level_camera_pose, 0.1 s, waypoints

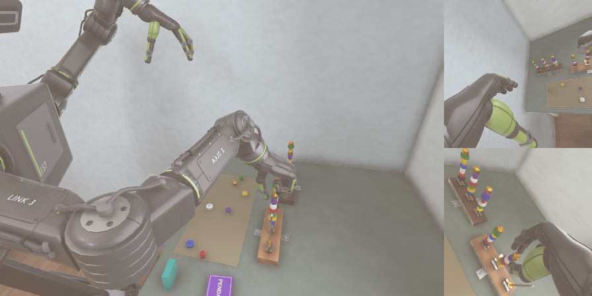R 115 402 510, 0 100 0, 97 0 24, 22, tips 15 28 124, 24 65 125, 6 66 125, -10 40 65, -22 39 58. L -153 106 759, 0 100 0, -97 0 -24, 96, tips 15 12 123, 21 -106 124, 4 -106 125, -13 -107 122, -28 -104 102. Base. Camera 544, -2 47 88, 100 4 0
R529601377500600500597500524022t500500500i500500500m500500500r500500500l500500500 L462526440500600500403500476096t500500500i500500500m500500500r500500500l500500500 B500500500

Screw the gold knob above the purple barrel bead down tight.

R529601377500600500597500524012t500505500i500495500m500495500l501500501
